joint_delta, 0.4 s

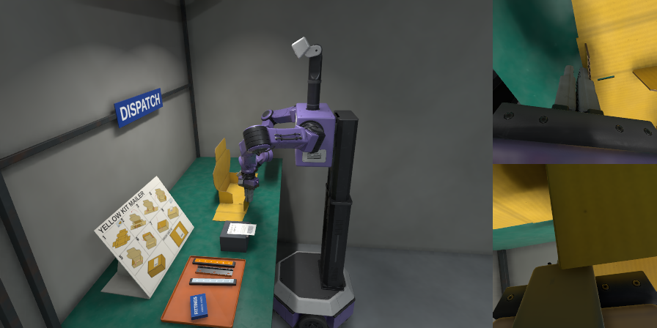R joints 76 42 61 126 -147 -94 -41, 455 -122 63, 77 -1 -64, 2 100 0, 2. L joints 111 45 42 129 -82 -64 -19, 355 174 66, 0 0 -100, 89 -45 0, 7. Torso joints 797. Base. Camera 162 1462 797, 14 -91 -38, -99 -14 -3

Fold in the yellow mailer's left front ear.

R497495492484488524493498 L444395581348599483324502 T499 B500500500
